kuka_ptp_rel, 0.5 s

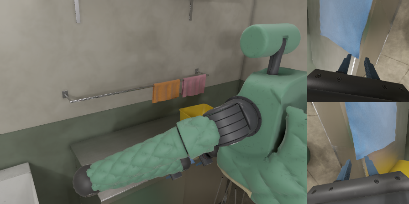R joints 55 41 -113 135 1 -97 24, 456 -108 31, 61 -8 -79, 78 -10 62, 40. L joints 53 48 -109 135 -1 -81 7, 486 123 32, 61 -8 -79, -78 10 -62, 40. Torso joints 920. Base. Camera -270 881 948, 70 -59 -40, -64 -77 3

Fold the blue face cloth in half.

R: PTP_REL {A1 0.01, A2 0.32, A3 0.38, A4 -2.78, A5 0.05, A6 3.34, A7 -0.78}
L: PTP_REL {A1 -0.08, A2 -0.84, A3 0.76, A4 -3.13, A5 0.67, A6 2.32, A7 -0.33}
